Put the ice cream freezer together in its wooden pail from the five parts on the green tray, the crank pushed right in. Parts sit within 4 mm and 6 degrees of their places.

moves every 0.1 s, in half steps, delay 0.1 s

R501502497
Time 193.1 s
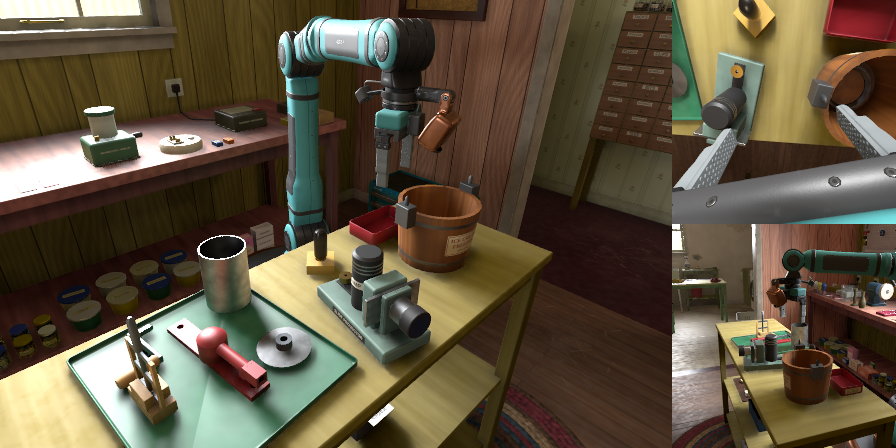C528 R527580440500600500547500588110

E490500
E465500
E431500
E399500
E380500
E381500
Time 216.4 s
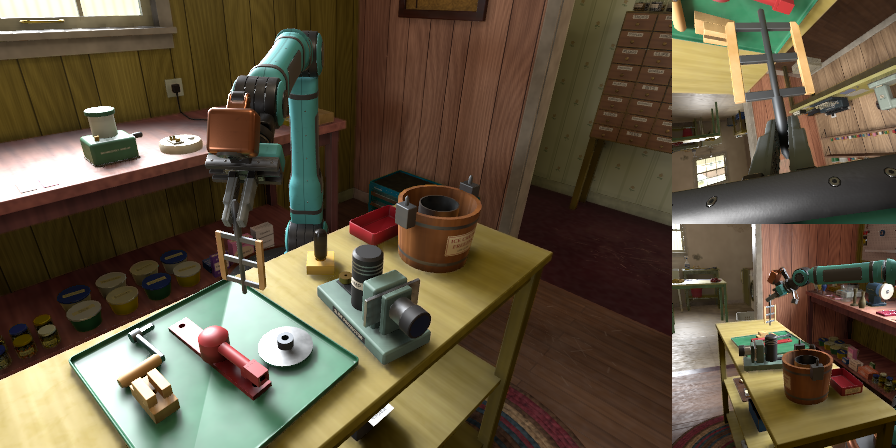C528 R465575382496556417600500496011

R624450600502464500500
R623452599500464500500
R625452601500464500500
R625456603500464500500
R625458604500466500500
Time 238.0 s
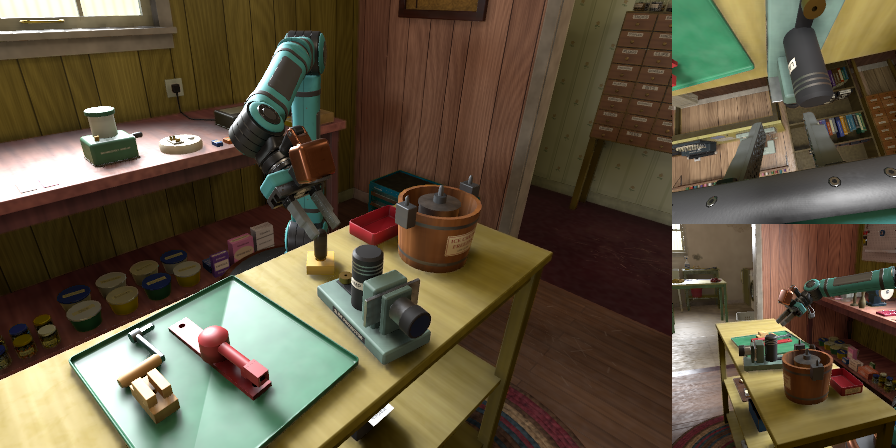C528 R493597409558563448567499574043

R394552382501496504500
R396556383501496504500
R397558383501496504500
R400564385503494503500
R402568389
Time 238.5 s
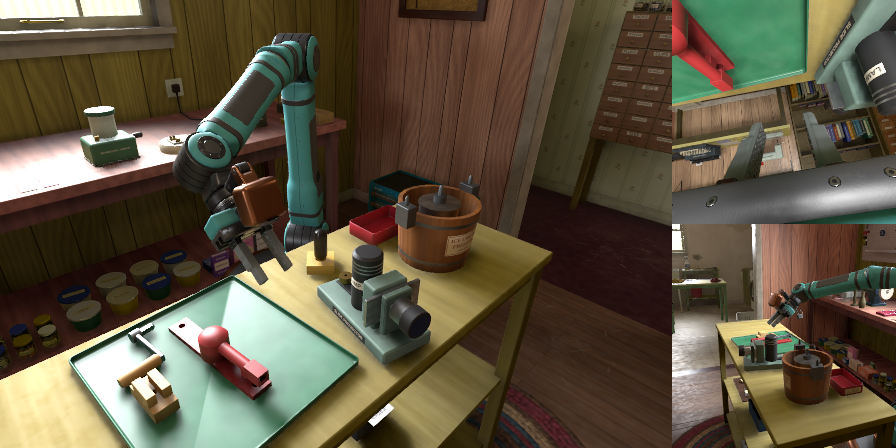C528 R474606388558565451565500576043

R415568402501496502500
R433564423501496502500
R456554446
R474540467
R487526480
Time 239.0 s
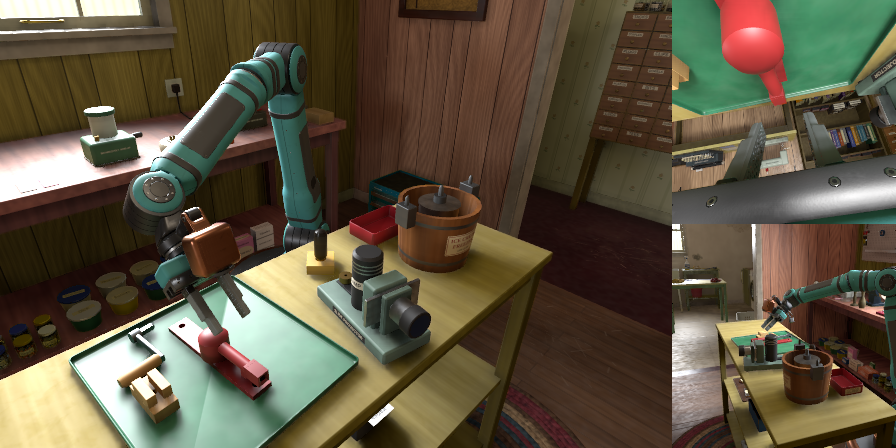C528 R460617372559566453562500578043

hold
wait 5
R502504499
hold
hold
R506524495
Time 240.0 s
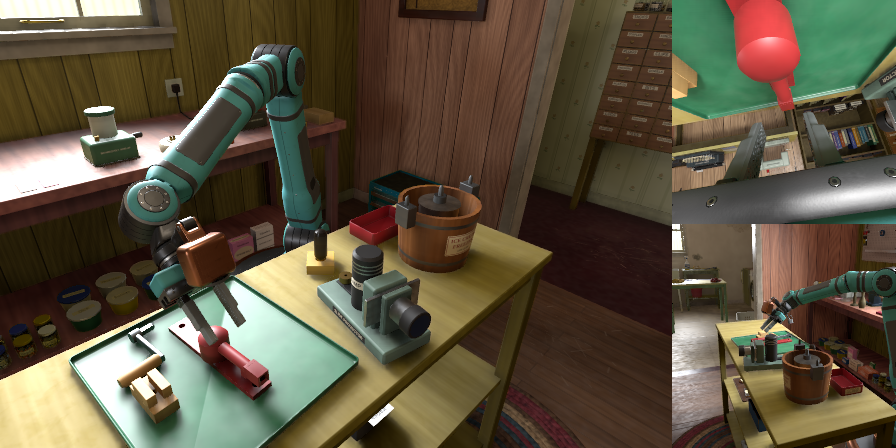C528 R459619371559566453562500578043

R513544490
R520566484
R523576481
R523572481
R519560485
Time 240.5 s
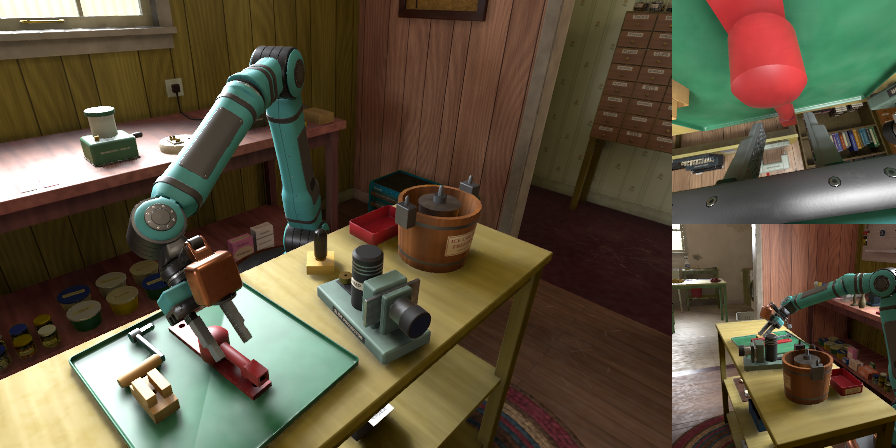C528 R461628369559566453562500578043

R513542490
R507528492
hold
hold
hold
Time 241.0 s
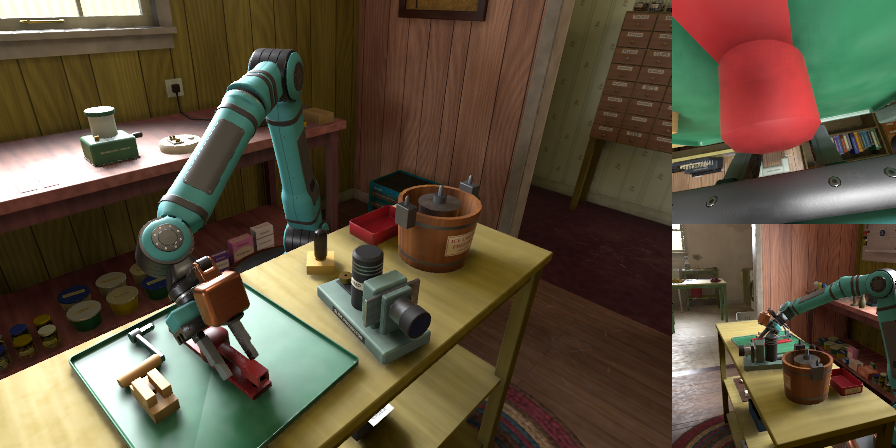C528 R463634368559566453562500578043

R503504498501500502460
R502504499501500502460
R500504497500500500464
R500504497500500500500
hold
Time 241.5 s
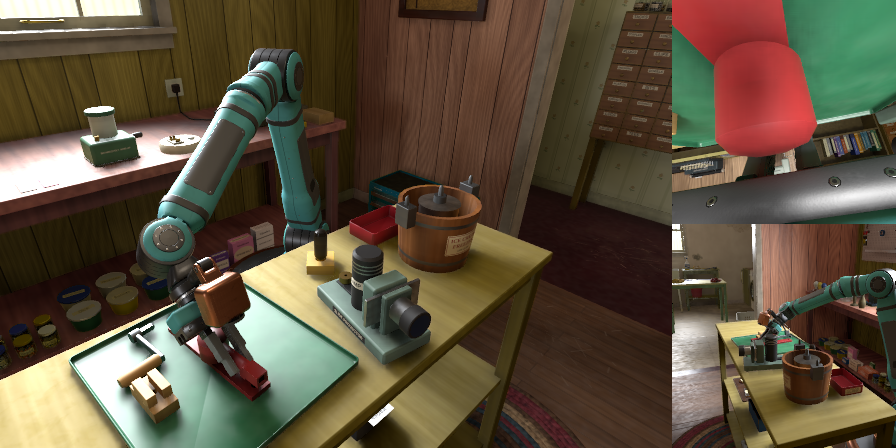C528 R463635368559566453563500578019

hold
R500478497500504500500
R502450499500510500500
R508410507500524500500
R516384516501536502500
R529370533501546502500
R540374547501552501500
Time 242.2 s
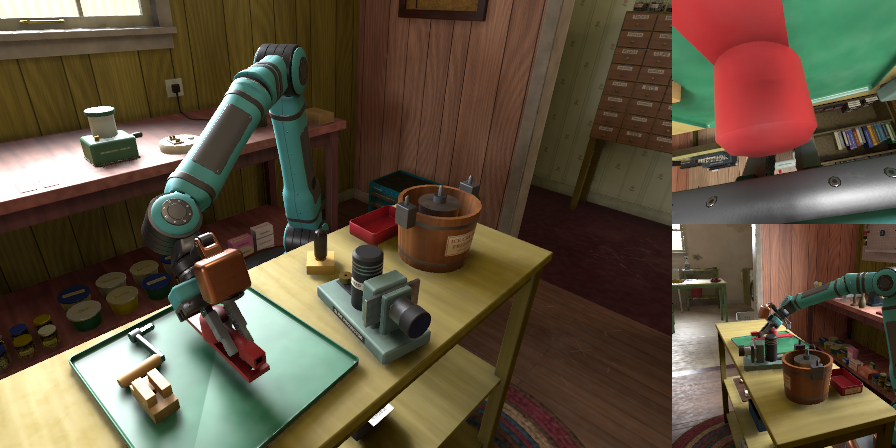C528 R464622369553566447571500570019

R553384563499554501500
R562396573499554502500
R570408582499554502500
R573420589500554500500
R573432590500552500500
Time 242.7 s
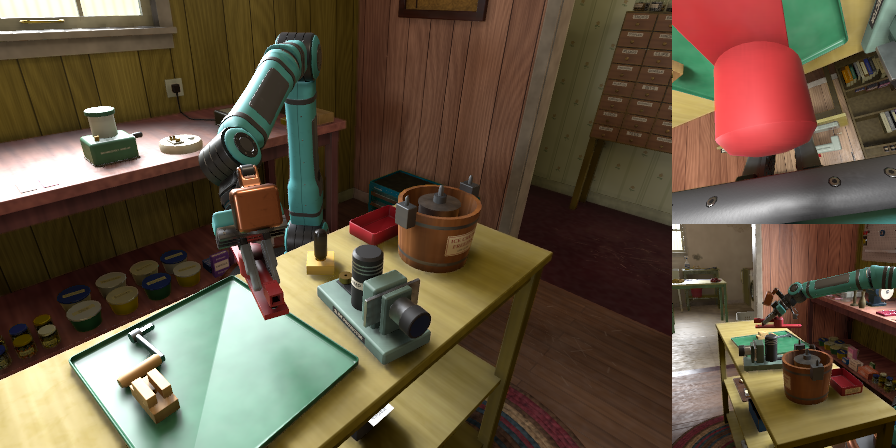C528 R475602381531566432591500541019

R571442590500550500500
R572450587502548501500
R570456587502546499500
R572458588502546498500
R574462593500548498500
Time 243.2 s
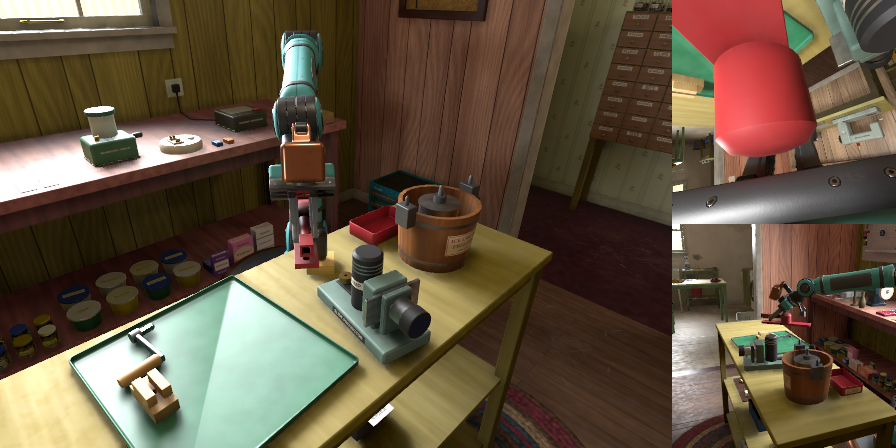C528 R489591398508566425599500511019

R578464598500550500500
R580466604500554500500
R583468606500556500500
R585472609500556500500
R586476612500556500500
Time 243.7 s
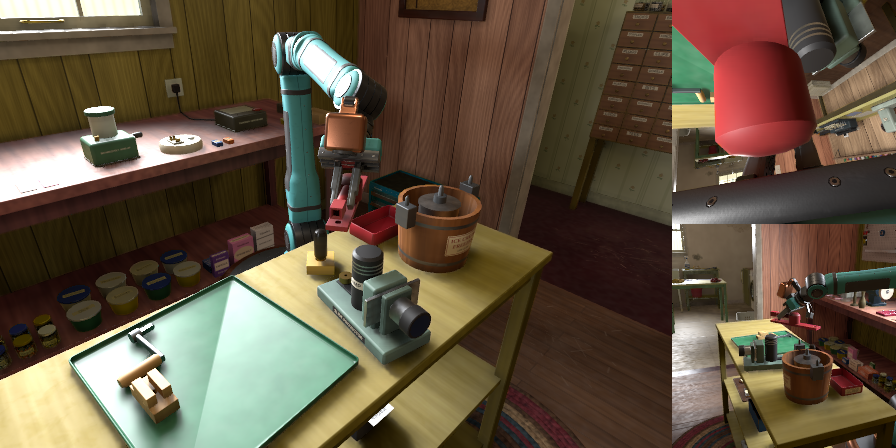C528 R503585418484566427598500478019

R588480615500556500500
R590486615500556500500
R590492616502556499500
R591498617502556499500
R589506617503556501500
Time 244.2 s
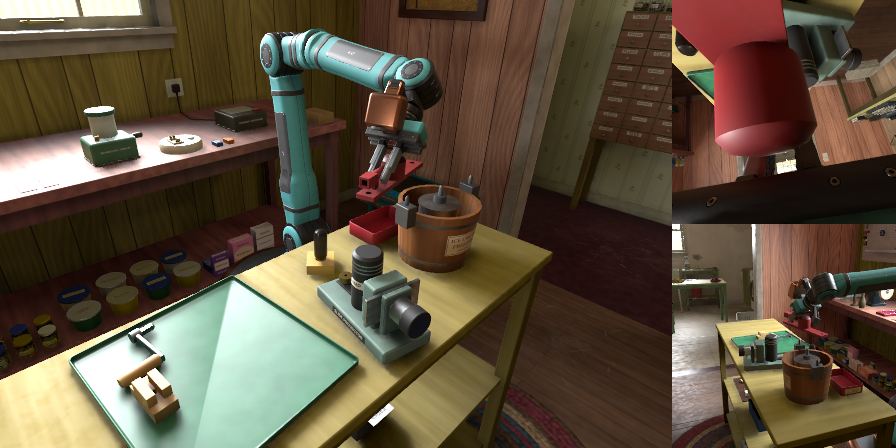C528 R520581440459565436584499445019

R584514609503552500500
R570524590503544500500
R551530567504536499500
R533528540504524498500
R520522523504516498500
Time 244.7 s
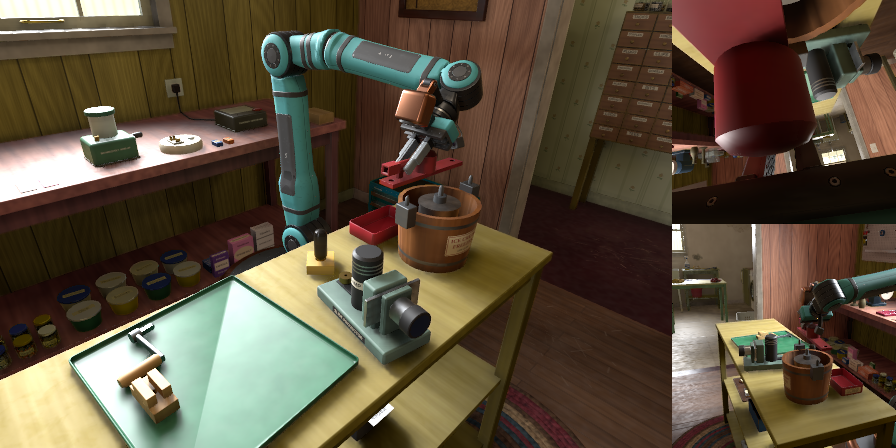C528 R533584458442565450564499423019

hold
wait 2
R501502498
hold
hold
R521504488
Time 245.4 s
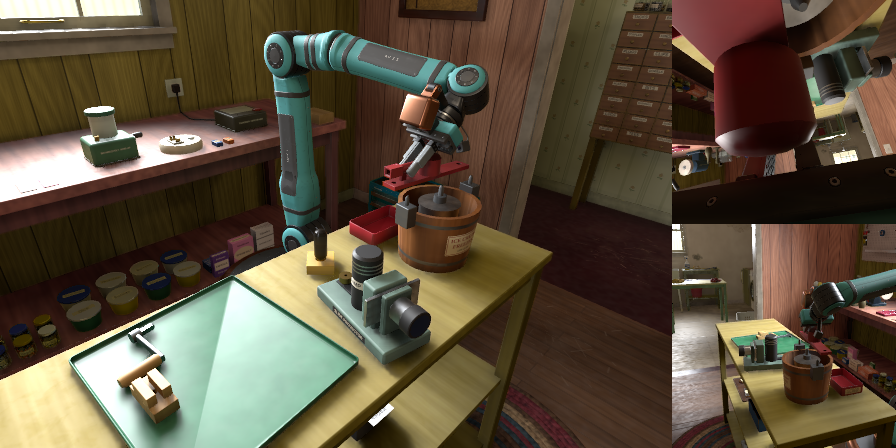C528 R535586460440566454560499420019

R537506481503500500500
R548510476
R541514479
R529520485
R514526491
